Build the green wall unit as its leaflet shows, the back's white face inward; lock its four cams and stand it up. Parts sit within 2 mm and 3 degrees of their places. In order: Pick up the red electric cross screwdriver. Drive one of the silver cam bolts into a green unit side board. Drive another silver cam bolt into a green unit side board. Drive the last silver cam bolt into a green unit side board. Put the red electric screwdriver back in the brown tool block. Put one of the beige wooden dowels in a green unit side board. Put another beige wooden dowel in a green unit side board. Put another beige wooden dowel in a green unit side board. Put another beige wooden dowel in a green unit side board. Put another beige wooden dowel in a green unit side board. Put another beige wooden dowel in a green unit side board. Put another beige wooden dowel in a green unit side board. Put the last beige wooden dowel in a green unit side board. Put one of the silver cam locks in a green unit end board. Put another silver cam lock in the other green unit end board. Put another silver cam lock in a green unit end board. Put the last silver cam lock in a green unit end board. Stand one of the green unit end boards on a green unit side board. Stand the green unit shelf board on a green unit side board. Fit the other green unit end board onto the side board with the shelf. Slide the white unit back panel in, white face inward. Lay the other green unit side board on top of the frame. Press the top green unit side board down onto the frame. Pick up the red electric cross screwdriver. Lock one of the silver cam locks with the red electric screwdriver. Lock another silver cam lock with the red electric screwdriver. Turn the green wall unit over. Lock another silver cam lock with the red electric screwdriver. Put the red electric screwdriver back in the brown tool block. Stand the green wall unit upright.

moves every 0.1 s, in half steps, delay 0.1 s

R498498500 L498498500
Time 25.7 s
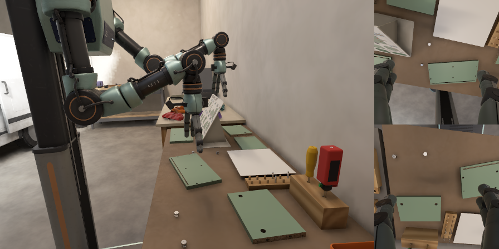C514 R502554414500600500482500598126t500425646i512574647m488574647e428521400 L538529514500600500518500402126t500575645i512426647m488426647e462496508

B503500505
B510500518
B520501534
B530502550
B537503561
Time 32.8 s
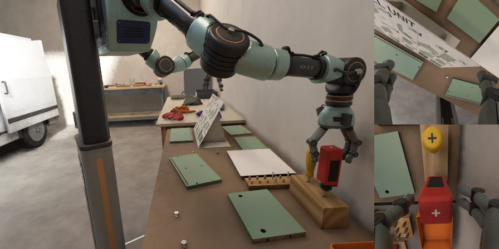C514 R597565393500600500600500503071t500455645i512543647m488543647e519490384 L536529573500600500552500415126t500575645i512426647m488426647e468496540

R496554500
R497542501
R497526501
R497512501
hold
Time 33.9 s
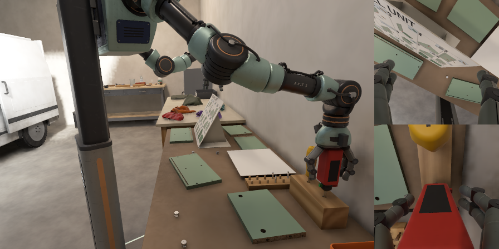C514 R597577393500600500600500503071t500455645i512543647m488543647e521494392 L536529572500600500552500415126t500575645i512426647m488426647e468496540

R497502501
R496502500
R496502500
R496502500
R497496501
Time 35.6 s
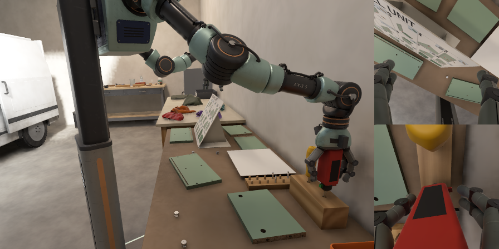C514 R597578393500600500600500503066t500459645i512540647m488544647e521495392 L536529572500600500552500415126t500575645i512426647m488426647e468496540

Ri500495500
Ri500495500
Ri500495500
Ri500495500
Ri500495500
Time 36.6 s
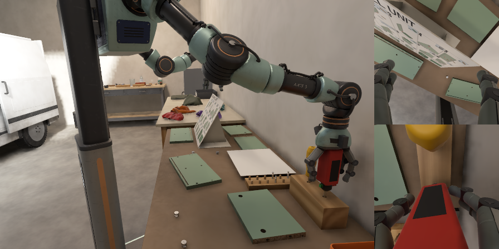C514 R597578393500600500600500503062t500456646i512526647m488544647e521495392 L536529573500600500552500415126t500575645i512426647m488426647e468496540

Rt500502500i500498500m500499500
Rt500516498i500489496m500488499
R496496500t500529494i500480493m500478497
Rt500533490i500474489m500474495
Rt500521493i500474489
Rt500528490i500462484m500483496
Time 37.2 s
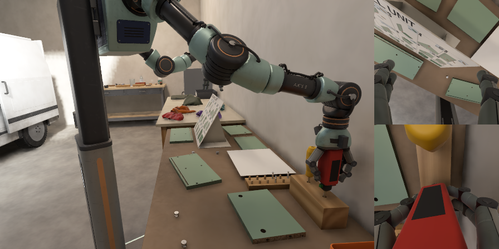C514 R597578393500600500600500503038t500470644i512522646m488527645e521495392 L536529573500600500552500415126t500575645i512426647m488426647e468496540

Rm500484496
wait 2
R494474500
R494454500
R496440500
R495438502
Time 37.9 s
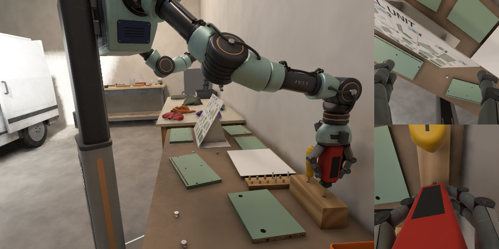C514 R597574393501600500600499503036t500470644i512521647m488525645e520494389 L537529572500600500552500415126t500575645i512426647m488426647e468496540

R496436500
R493440501
R484448508498500504500
R473452519498500506500
R453462537495500507500
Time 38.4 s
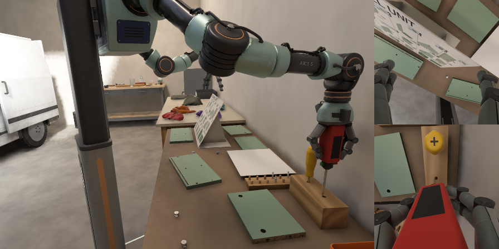C514 R596560394500600500600500503036t500469644i512520647m488525645e518488381 L536529572500600500552500415126t500575645i512426647m488426647e468496540

R434472555494500509500
R433480574496500509500
R444486585
R460494594t500530489i500464482m500487496
R473500599501502498500
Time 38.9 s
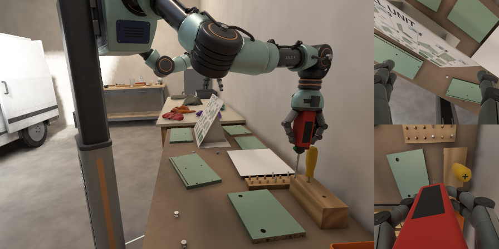C514 R582554409494600496600506503036t500469644i512520647m488525645e513490379 L536529572500600500552500415126t500575645i512426647m488426647e468496540

R482504603504504495500
R487504601505504493500
R491506598505502493500
R492506588503502493500
R493516560
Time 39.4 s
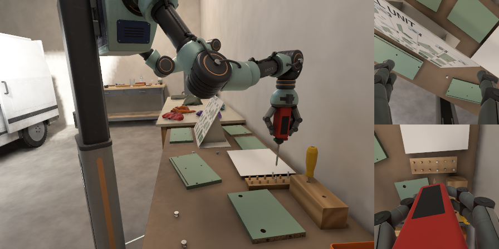C514 R579556436498600499600502501036t500469644i512520647m488525645e511505397 L536529573500600500552500415126t500575645i512426647m488426647e468496540

R496522526502500496500
R495516507
hold
R496496498
hold
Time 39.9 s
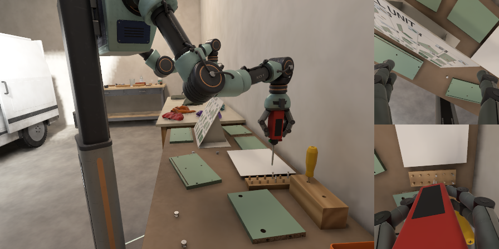C514 R579560444500600500600500501036t500469644i512520647m488525645e509509405 L536529572500600500552500415126t500575645i512426647m488426647e468496539

Rt500529490i500463481
hold
R497498501
R500508500
R499520502501500498500
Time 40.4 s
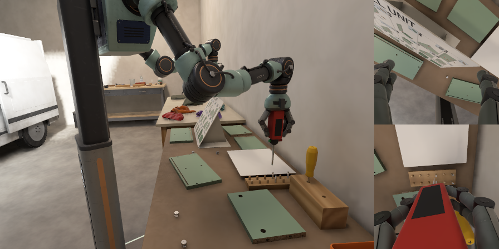C514 R579561444500600500600500501036t500469644i512520647m488525645e509509405 L536529573500600500552500415126t500575645i512426647m488426647e468496540

R499522502502500496500
R499520502
R499510502
hold
hold
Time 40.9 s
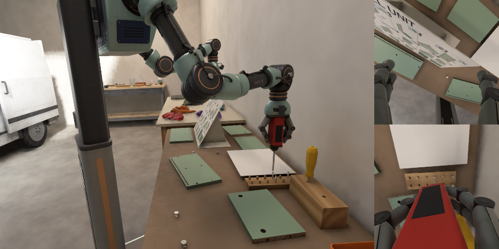C514 R579566444502600501600498500036t500469644i512520647m488525645e508510407 L536529572500600500552500415126t500575645i512426647m488426647e468496539

R496498500
R496502500
R497506501
R498504499
hold
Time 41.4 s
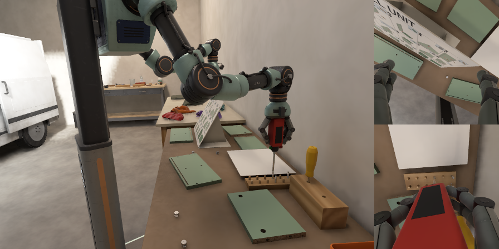C514 R580568444502600501600498500036t500469644i512520647m488525645e507510407 L536529572500600500552500415126t500575645i512426647m488426647e468496539

hold
hold
hold
Ri500462480
hold
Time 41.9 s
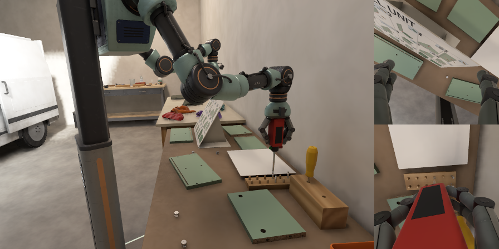C514 R580568444502600501600498500036t500469644i512520647m488525645e507510407 L536529573500600500552500415126t500575645i512426647m488426647e468496540

hold
hold
hold
hold
R497500501
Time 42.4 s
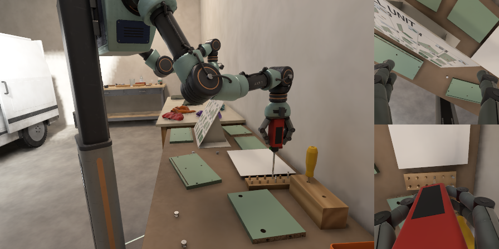C514 R579568444502600501600498500036t500469644i512520647m488525645e507510407 L536529573500600500552500415126t500575645i512426647m488426647e468496540

hold
R496498500501494498500
R496496500501480498500
R497496501500466500500
R499498502500460500500
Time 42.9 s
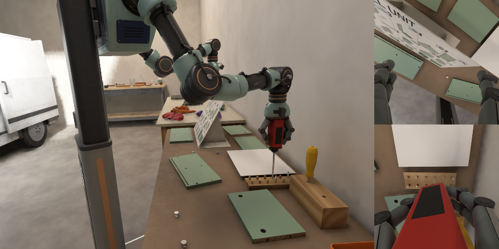C514 R579568444502600501599498510036t500469644i512520647m488525645e507511407 L536529573500600500552500415126t500575645i512426647m488426647e468496540

R497498501500460500500
R496498500500462500500
R496496500500462500500
R497498501500460500500
R497498501501460498500
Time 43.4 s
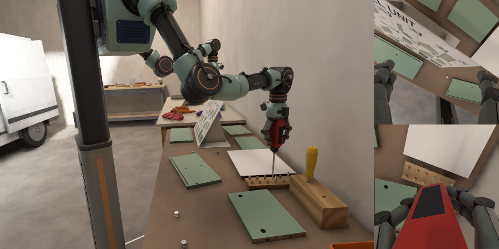C514 R579568444501600502589498546036t500469644i512520647m488525645e507510407 L536529573500600500552500415126t500575645i512426647m488426647e468496540

R497498503501462498500
R496498500498462499500
R496496500500462500500i500462479m500488497
R497496501500466500500
hold
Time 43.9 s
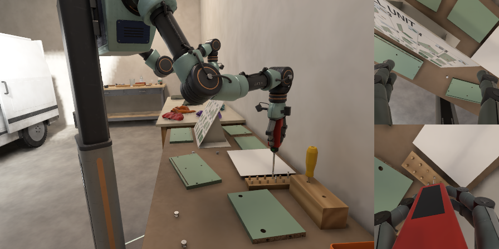C514 R579568445501600502567497574036t500469644i512520647m488525645e507510407 L536529573500600500552500415126t500575645i512426647m488426647e468496539

R497498501500496500500
hold
R496496500
hold
hold
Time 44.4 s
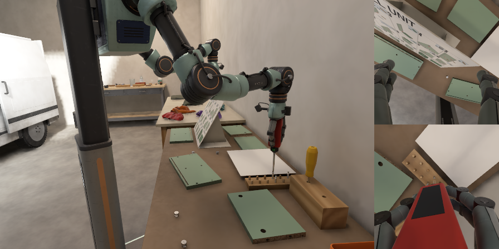C514 R579568445501600502564498577036t500469644i512520647m488525645e507510407 L536529573500600500552500415126t500575645i512426647m488426647e468496539

hold
R497478501
R497458501
R497446501
R496446500
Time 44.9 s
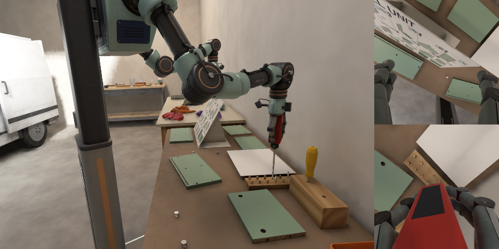C514 R579563445501600502564497577036t500469644i512520647m488525645e508510406 L536529573500600500552500415126t500575645i512426647m488426647e468496539

R487452501
R473460502t500529491i500461478
R442478505498500499500
R413492508496498498500
R395500509
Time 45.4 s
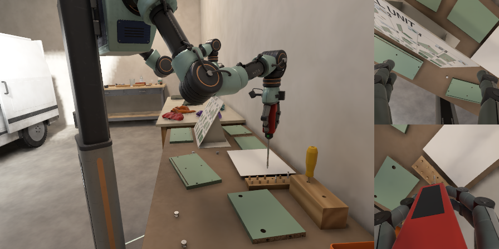C514 R571555446502600501564498577036t500469645i512520647m488525645e506509401 L537529572500600500552500415126t500575645i512426647m488426647e468496539

R391500508
R389502507
R392502506
R389502507
R390500505
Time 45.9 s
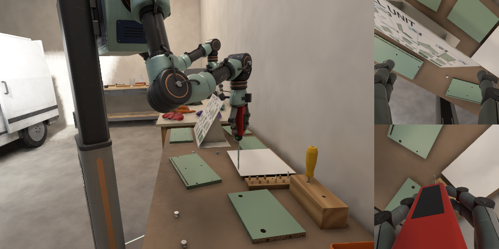C514 R542556448502600501563498577036t500469645i512520647m488525645e485513395 L536529572500600500552500415126t500575645i512426647m488426647e468496540

R394500505502502501500
R408502504
R436514502501500503500
R470524501501500503500
R491518501
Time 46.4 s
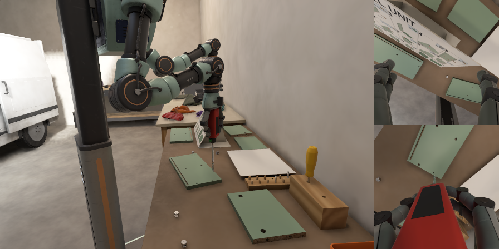C514 R520558449501600502564497577036t500469645i512520647m488525645e459514399 L536529573500600500552500415126t500575645i512426647m488426647e468496540

hold
R500498500
hold
hold
hold
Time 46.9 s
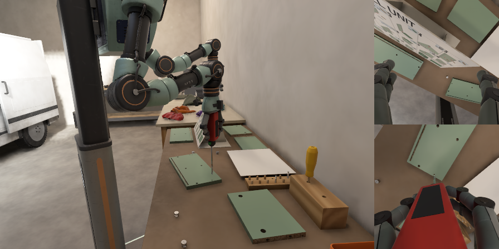C514 R520561449501600502564498577036t500469645i512520647m488525645e457514399 L536529573500600500552500415126t500575645i512426647m488426647e468496540

R497508501
R498520499
R496522498
R496518498
R496510500
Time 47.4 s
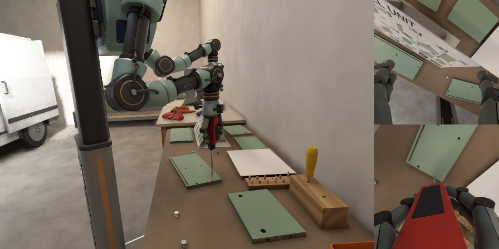C514 R520565449501600502564498577036t500469645i512520647m488525645e456514400 L536529573500600500552500415126t500575645i512426647m488426647e468496540

hold
hold
R498496499
Ri500461477
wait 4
R498496499
hold
hold
hold
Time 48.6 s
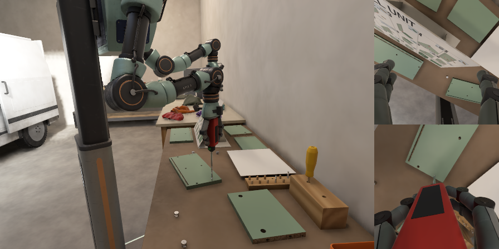C514 R520566449501600502564498577036t500469645i512520647m488525645e456514400 L536529573500600500552500415126t500575645i512426647m488426647e468496540

R498500499
R498504499
R497506501
R497504501
R498502499
R498500499
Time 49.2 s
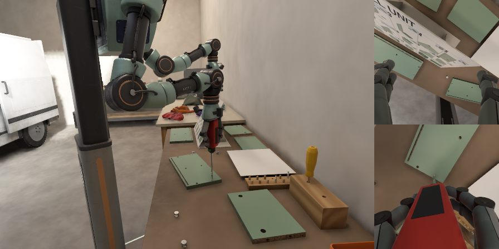C514 R520568449501600502564498577036t500469645i512520647m488525645e455514400 L536529573500600500552500415126t500575645i512426647m488426647e468496540

hold
hold
hold
R498502499
R498504499
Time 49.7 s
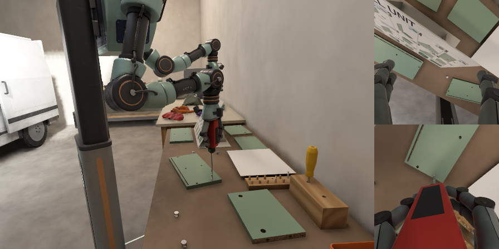C514 R520568449501600502564498577036t500469645i512520647m488525645e455514400 L536529573500600500552500415126t500575645i512426647m488426647e468496540

R498506499
hold
Ri500460476
hold
hold
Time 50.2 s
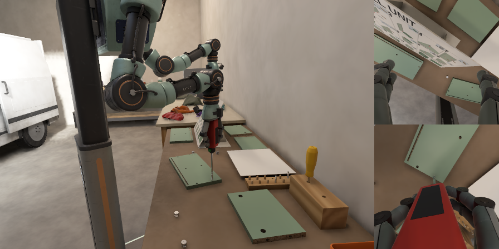C514 R520568449501600502564498577036t500469645i512520647m488525645e455514401 L536529573500600500552500415126t500575645i512426647m488426647e468496540

hold
hold
hold
hold
hold
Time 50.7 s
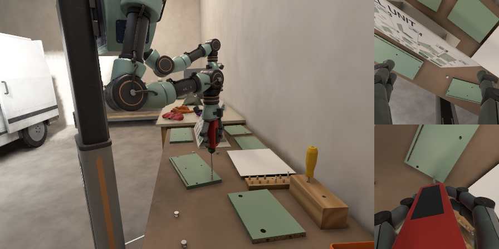C514 R520568449501600502564498577036t500469645i512520647m488525645e456514401 L536529573500600500552500415126t500575645i512426647m488426647e468496540

hold
hold
R498506499
R498508499
R498512499
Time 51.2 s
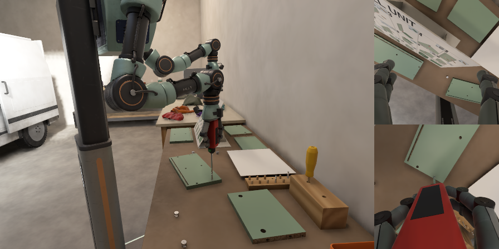C514 R520568449501600502564498577036t500469645i512520647m488525645e456514401 L536529573500600500552500415126t500575645i512426647m488426647e468496540

hold
R498512499
R498514499
hold
Rt500531488i500470488m500483494
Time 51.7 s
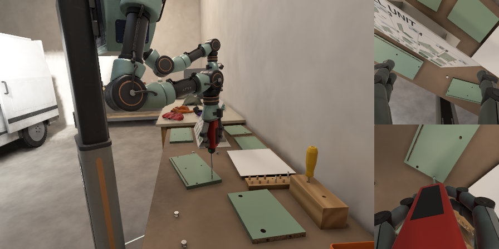C514 R520568449501600502563498577036t500469645i512519647m488524645e455515401 L536529573500600500552500415126t500575645i512426647m488426647e468496540

R499514497
hold
Ri500469486
R498514499
hold
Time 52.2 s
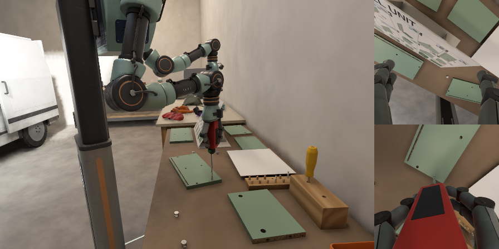C514 R520569449501600502563498577036t500469644i512520647m488525645e456515401 L536529573500600500552500415126t500575645i512426647m488426647e468496540

hold
R498514499
hold
hold
hold
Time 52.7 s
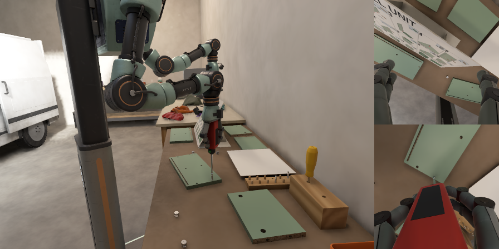C514 R520569449501600502563498577036t500469644i512520647m488525645e455515402 L536529573500600500552500415126t500575645i512426647m488426647e468496540

hold
hold
hold
hold
R499512497
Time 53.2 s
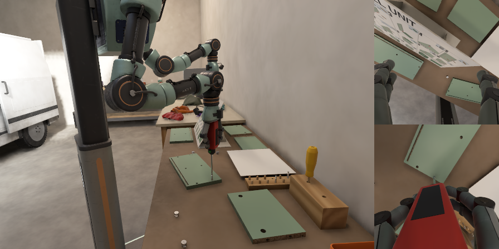C514 R520569449501600502563498578036t500469644i512520647m488525645e455515402 L536529573500600500552500415126t500575645i512426647m488426647e468496540

hold
hold
R498514499
hold
hold
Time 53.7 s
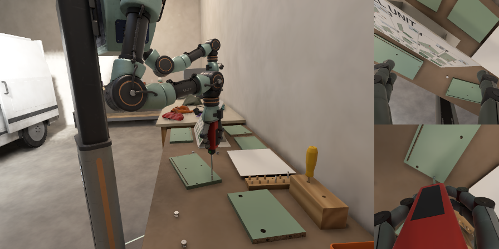C514 R520569449501600502563498578036t500469644i512520647m488525645e455515401 L536529573500600500552500415126t500575645i512426647m488426647e468496540

hold
hold
hold
hold
hold
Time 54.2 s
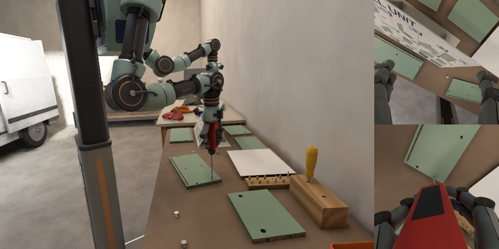C514 R520570449501600502563498578036t500469644i512520647m488525645e455515402 L536529573500600500552500415126t500575645i512426647m488426647e468496540

hold
hold
hold
hold
R496514498
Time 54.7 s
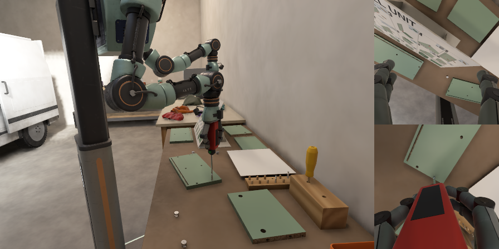C514 R520570449501600502563498578036t500469644i512520647m488525645e455515402 L536529573500600500552500415126t500575645i512426647m488426647e468496540

hold
hold
hold
hold
R499508497
